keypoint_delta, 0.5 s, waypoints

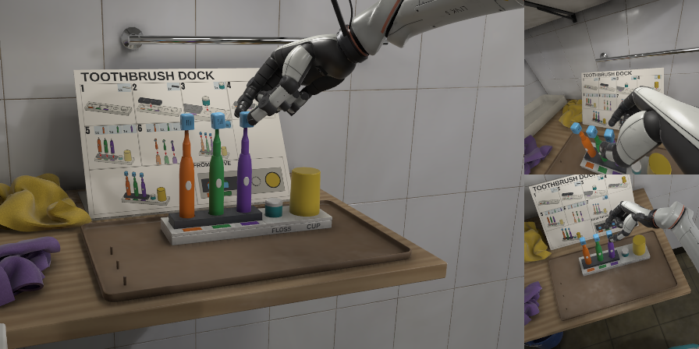R -16 170 1057, -65 72 -25, -37 -1 93, 22, tips 21 36 176, 22 97 178, 8 62 105, -14 57 94, -30 56 85. Camera 1190, 1 26 97, 100 -3 0

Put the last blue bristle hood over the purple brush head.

R534462514502500496499500505t500500500i500500501m500500500r500500500l500500500
